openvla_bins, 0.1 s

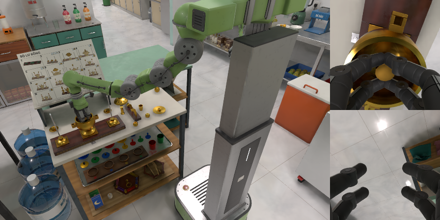R 504 -371 1556, 0 62 78, -99 10 -8, 45, tips 18 -31 147, 18 31 147, -18 30 147, -18 -31 147. L -450 49 1226, 3 80 61, 71 41 -58, 0, tips 19 3 145, 18 -6 146, -18 -5 146, -18 4 146. Base. Camera 901, -3 -79 -61

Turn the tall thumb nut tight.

128 128 128 128 128 128 93 128 128 128 128 128 128 128 128 128 128 128 128 128 128 128 129 164 155 0 128 128 128 128 128 128 128 128 128 128 128 128 128 128 128
